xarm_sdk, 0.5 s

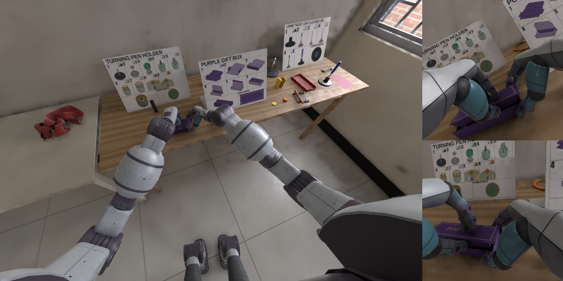R 705 32 28, -3 63 -78, 100 5 0, 63, tips 23 17 153, 28 100 154, 7 101 154. L 686 89 67, 28 -12 -95, -96 -10 -27, 24, tips 21 -34 154, 30 -78 155, 6 -80 154. Base. Camera 171 -11 670, 53 -8 -85, -16 -99 0
right.set_servo_cartesian([705.1, 31.5, 27.7, 179.9, -38.9, 92.9])
right.set_gripper_position(450)
right.move_thumb(22.8, 16.9, 153.2)
right.move_index(28.5, 100.0, 154.3)
right.move_middle(6.9, 100.7, 154.0)
left.set_servo_cartesian([686.0, 88.7, 67.1, -164.2, -8.2, -86.4])
left.set_gripper_position(171)
left.move_thumb(20.7, -34.3, 154.1)
left.move_index(30.0, -77.5, 154.7)
left.move_middle(6.0, -79.6, 153.9)
base.move(0.0, 0.0, 0.0)

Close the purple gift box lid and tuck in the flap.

right.set_servo_cartesian([704.0, 30.8, 23.7, 181.2, -38.8, 92.2])
right.set_gripper_position(346)
right.move_thumb(24.2, 50.7, 146.2)
right.move_index(29.4, 83.7, 152.6)
right.move_middle(5.8, 84.4, 151.2)
left.set_servo_cartesian([686.8, 88.6, 58.7, -170.4, -8.3, -85.5])
left.set_gripper_position(83)
left.move_thumb(22.7, -46.7, 151.6)
left.move_index(30.0, -77.4, 154.6)
left.move_middle(5.0, -76.6, 154.9)
base.move(-0.2, 0.0, 0.0)
